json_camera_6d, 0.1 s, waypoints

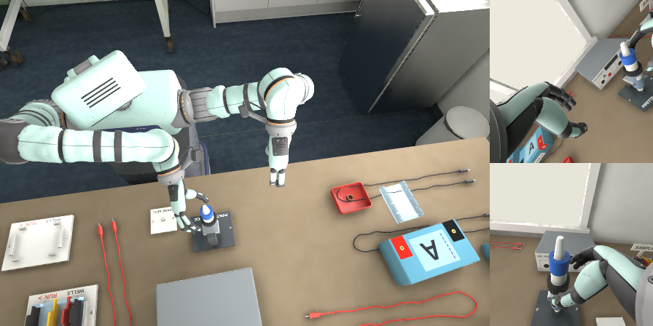R -114 133 717, 57 50 65, -23 86 -45, 64, tips 12 1 104, 18 78 106, 3 76 105. L 67 23 670, -3 46 89, -11 -88 45, 36, tips 13 -15 104, 17 -64 105, 3 -64 105. Base. Camera 875, 3 -46 -89
{"right": {"position": [-0.114, 0.133, 0.717], "rotation": [0.784, -0.105, -0.612, -0.235, 0.862, -0.449], "gripper": 0.064, "thumb": [0.012, 0.001, 0.104], "index": [0.018, 0.078, 0.106], "middle": [0.003, 0.076, 0.105]}, "left": {"position": [0.067, 0.023, 0.670], "rotation": [-0.993, 0.086, -0.075, -0.111, -0.884, 0.454], "gripper": 0.036, "thumb": [0.013, -0.015, 0.104], "index": [0.017, -0.064, 0.105], "middle": [0.003, -0.064, 0.105]}, "base": [0.000, 0.000, 0.000]}

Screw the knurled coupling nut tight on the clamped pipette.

{"right": {"position": [-0.156, 0.097, 0.670], "rotation": [0.785, -0.103, -0.611, -0.235, 0.863, -0.448], "gripper": 0.070, "thumb": [0.013, -0.003, 0.104], "index": [0.017, 0.082, 0.106], "middle": [0.003, 0.081, 0.106]}, "left": {"position": [0.066, 0.023, 0.670], "rotation": [-0.994, 0.080, -0.074, -0.105, -0.886, 0.451], "gripper": 0.036, "thumb": [0.013, -0.015, 0.104], "index": [0.018, -0.064, 0.105], "middle": [0.003, -0.064, 0.105]}, "base": [0.000, 0.000, 0.000]}
